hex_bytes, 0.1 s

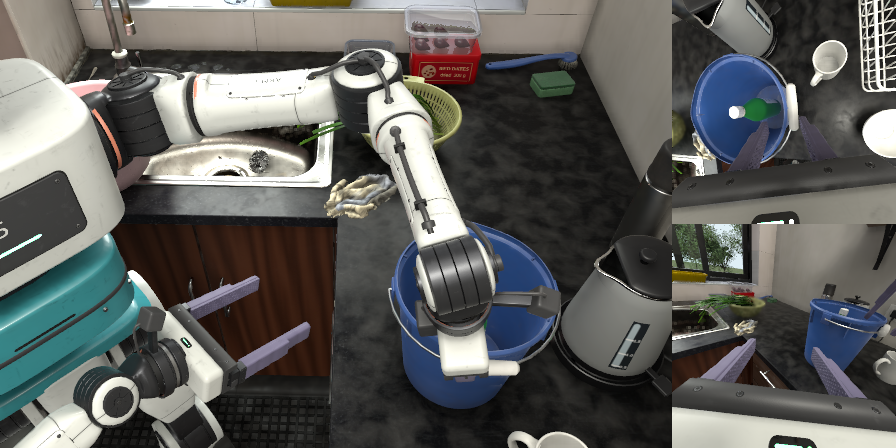R -91 713 500, 70 26 67, 69 0 -72, 104. L 160 668 406, 20 94 27, 3 27 -96, 58. Camera 889, 0 73 68, 100 0 0

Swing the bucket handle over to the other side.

80080080080080080030680D7F47658008008008CB
